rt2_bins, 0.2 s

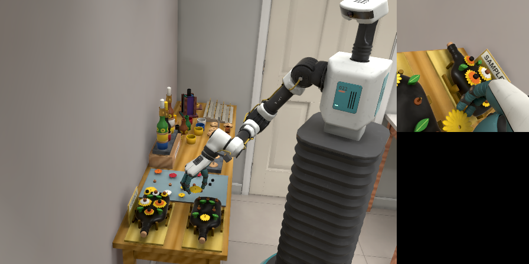R 402 -435 108, 0 0 -100, 86 -51 0, 48, tips 15 14 124, 24 78 125, 6 78 125, -10 42 56, -22 42 51. Base. Camera 1440 233 977, -75 -48 -45, -55 83 4

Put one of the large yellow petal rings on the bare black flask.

0 135 162 129 128 128 128 166 128 128 128 128 128 128 128 128 128 128 128 128 128 128 128 128 128 128
